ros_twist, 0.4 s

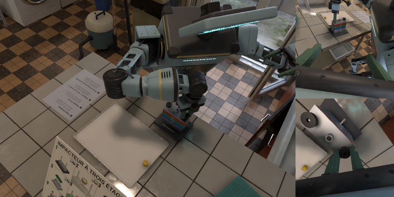R 427 -124 130, 1 0 -100, -20 98 0, 25. L 316 283 286, 5 -89 -45, -100 -4 -3, 110. Base. Camera 949 -439 950, -60 15 -78, 16 98 6

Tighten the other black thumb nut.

right_twist: {linear: {x: 0.001, y: -0.002, z: 0.000}, angular: {x: 0.01, y: -0.01, z: -1.98}}
right_gripper: {position: 0.016}
left_twist: {linear: {x: 0.000, y: 0.000, z: 0.000}, angular: {x: 0.00, y: 0.00, z: 0.00}}
left_gripper: {position: 0.110}
cmd_vel: {linear: {x: 0.000, y: 0.000}, angular: {z: 0.000}}
